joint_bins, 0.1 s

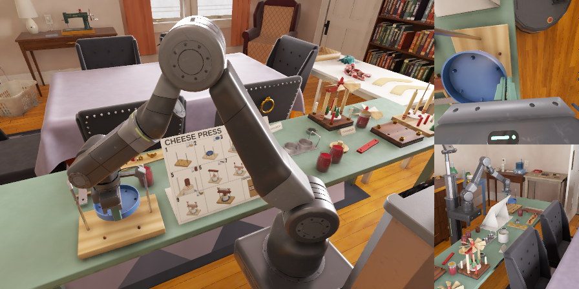R joints -63 42 86 0 52 -24, 347 422 131, 0 0 -100, -100 5 0, 2. Torso joints 466. Base. Camera -232 375 731, 75 -35 -56, -42 -91 1

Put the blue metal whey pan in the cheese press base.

129 134 127 129 124 124 0 128 128 128 128
